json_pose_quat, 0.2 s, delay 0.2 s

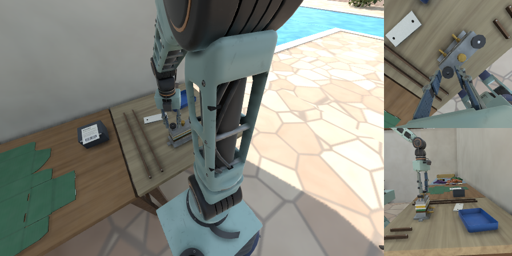R 389 -49 149, 0 1 -100, -54 -84 -1, 43. Camera -15 94 625, 54 -34 -77, -54 -84 0
{"arm": {"position": [0.389, -0.049, 0.149], "rotation": [0.004, -0.960, 0.279, 0.001], "gripper": 0.043}}

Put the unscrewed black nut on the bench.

{"arm": {"rotation": [0.004, -0.722, 0.691, 0.004]}}
